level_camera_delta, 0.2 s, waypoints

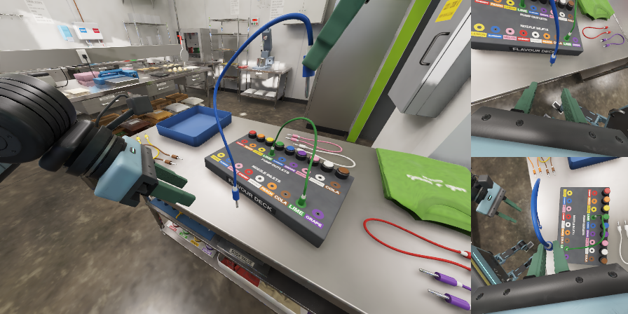R 106 20 246, -36 92 18, 47 1 88, 14. L -98 225 196, 60 77 21, 49 -15 -86, 46. Base. Head 0 37. Camera 1287, 0 60 80, 100 0 0

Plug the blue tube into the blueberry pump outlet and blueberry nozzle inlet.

R500501500500500499486 L529530507504501500500 B500500500 E499500
